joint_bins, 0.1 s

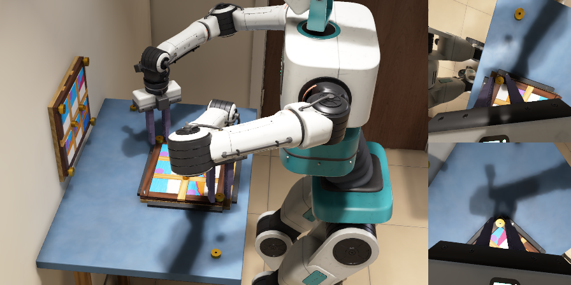R joints 71 27 -80 90 -107 91 116, 482 -112 42, 0 0 -100, -82 -57 0, 33. L joints 93 34 -115 133 -104 72 -141, 282 118 43, 0 0 -100, 88 47 0, 33. Torso joints 308. Base. Camera 174 1424 1207, 8 -79 -60, -99 -11 1

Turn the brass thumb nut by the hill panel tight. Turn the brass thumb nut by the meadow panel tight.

128 128 128 128 128 128 128 77 128 128 128 128 128 128 128 66 128 128 128 128
